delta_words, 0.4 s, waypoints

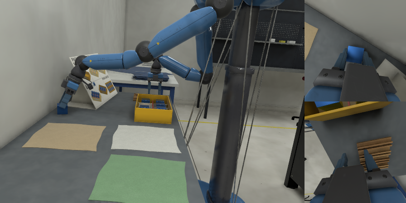R 36 332 1545, 0 100 0, -100 0 -1, 53. L -414 345 1182, -39 91 -15, -36 0 93, 48. Base. Camera 1193, 2 25 97, 100 -7 0

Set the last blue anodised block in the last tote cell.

R right 0 tipaway 0 L right 12 up 51 near 2 close 10 B500500500
